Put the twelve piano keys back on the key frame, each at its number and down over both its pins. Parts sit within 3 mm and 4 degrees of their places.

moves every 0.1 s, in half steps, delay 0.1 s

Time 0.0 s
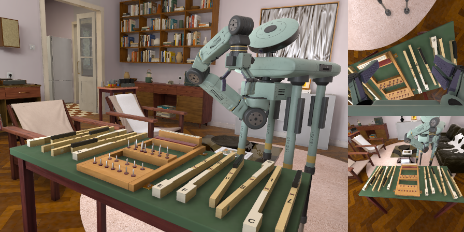C510 R561516491500600500555500417120e532499565

hold
B502498502
B509492506
B518485512
B528477518
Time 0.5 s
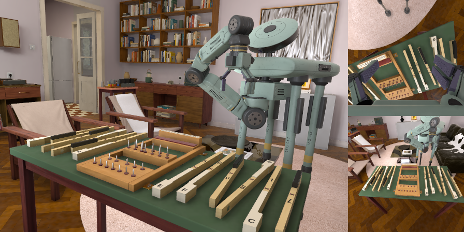C510 R560516490499600500556500417120e531499564

B535471524
B541466528
B545462531
B548461532
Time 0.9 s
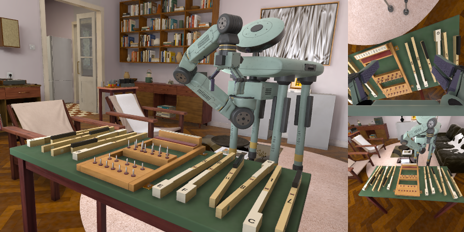C510 R545516485499600500563500422120e510499556

B549460533
B548461532
B544464529
B539468526
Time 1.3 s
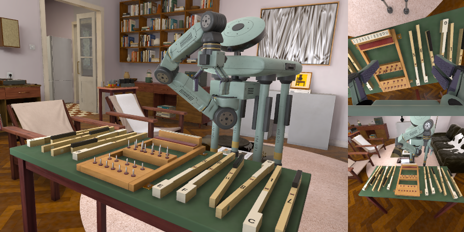C510 R532516479500600500569500428120e493499548

B532474522
B524480517
B514488510
B505495504
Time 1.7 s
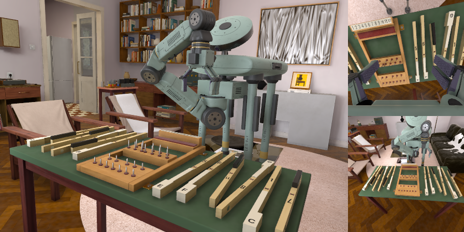C510 R522516473500600500573500432120e477499538

hold
hold
hold
hold
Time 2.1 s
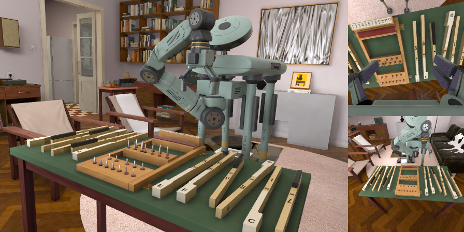C510 R523516473500600500573500432120e477499538

R503502497500504500460
R507506494500512500460
R518516482500528500460e508490493
R529528470500548500460e510494478
R544540458500570500460e510500457
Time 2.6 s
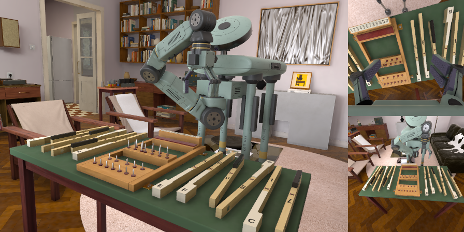C510 R524518472500600500566500425109e478498538

R553550448500588500460e512504442
R558554443500594500460e516506437
R560556442500598500460e520506435
R562556442500600500460e518516428
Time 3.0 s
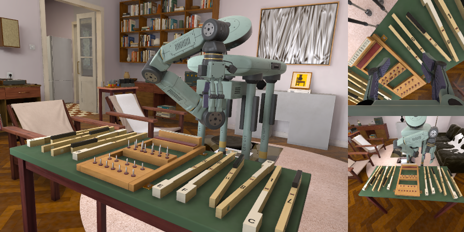C510 R534527462499600501515501401073e481498527

R563558439498602499460e515540410
R561558440498600499500e516554406
R561558440498602501500e524548411
R562556442500600500500e531538422
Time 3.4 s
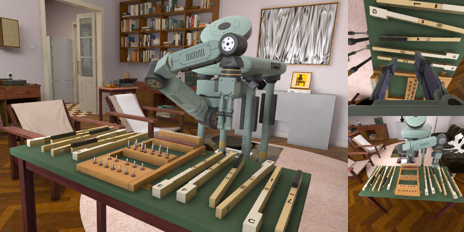C510 R548541448500600501439501420032e487506505

R562558442498600501500e538528430
R561558440498600501500e541528435
R559554440498600501500e545520443
R561556440498600499500e547530440
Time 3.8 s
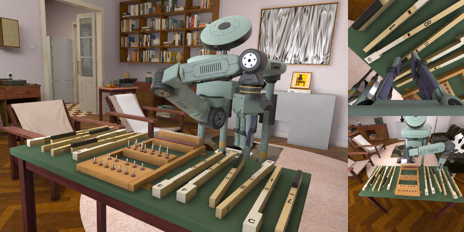C510 R561552436499600501402500480024e496512491

R556552443498594499500e545524449
R548546452498580499500
R537536464498564501500
R522522477498540501500
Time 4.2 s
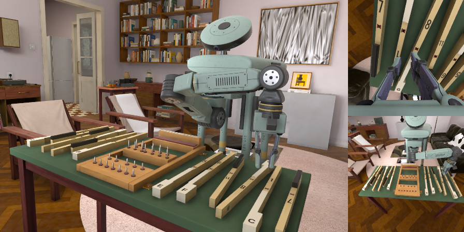C510 R572563425500600500408500540024e505515482

R511510488499522498500
R505502494
hold
hold
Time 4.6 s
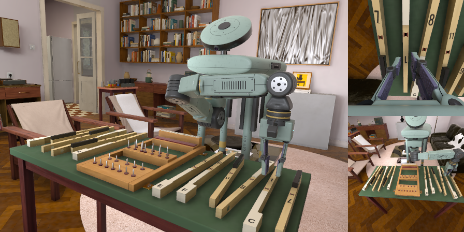C510 R575565423500600500415500553024e506515481

R498500501
R498502501
R500512500
R500524500499500502500
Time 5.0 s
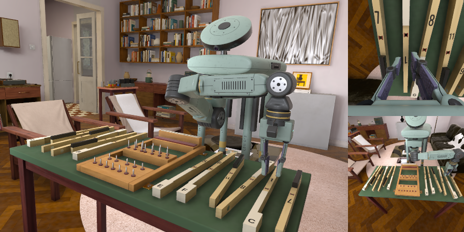C510 R574565423501600500415500553024e506515481

R500532500
R500534500500500500500
R500528500
R500520500
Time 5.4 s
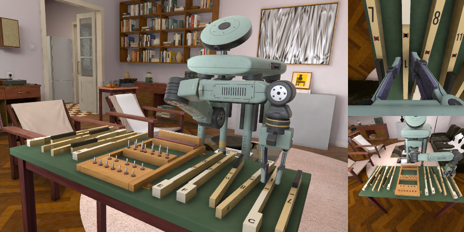C510 R574572423500600500415500553024e505518481

hold
R500504500
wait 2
R500500500500500500476
hold
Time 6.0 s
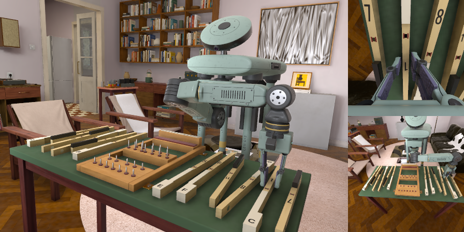C510 R574573423500600500415500553024e505518480

hold
hold
hold
hold
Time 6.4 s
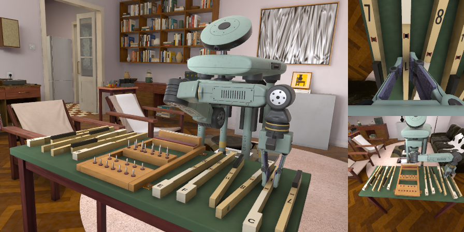C510 R574573423500600500415500553014e505518480

hold
hold
R501498502
R500494500
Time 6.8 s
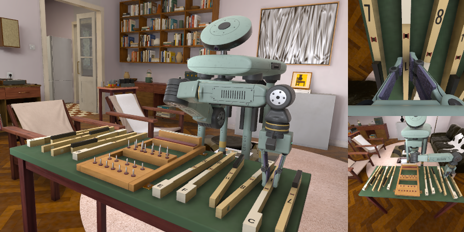C510 R574573423500600500415500553014e505518480

R500486500
R500468500
R498446501
R491426505e503474511
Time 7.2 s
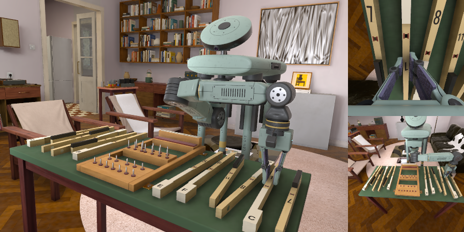C510 R574570423500600500415500553014e505517481

R481416514e493490511
R457422530e471494523
R434436545e450488542
R412458560
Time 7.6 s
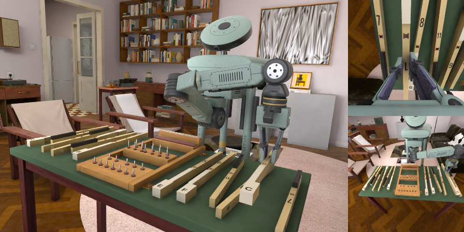C510 R570554426500600499415500553014e503514484

R398478570502502499500
R391494576
R391500576
R389500577
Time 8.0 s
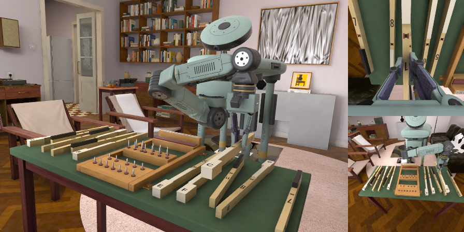C510 R548549441500600499416501554014e483513504

R388500578504500499500
R389502577
R388502578
R388502580502502501500e458514619
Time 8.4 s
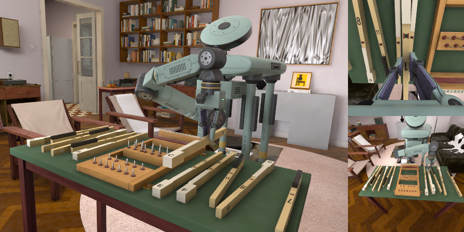C510 R525549457501600500416501554014e470518526

R389500577e474496629
R389500577e485492630
R389500577504500499500e496492625
R388502578e503496620
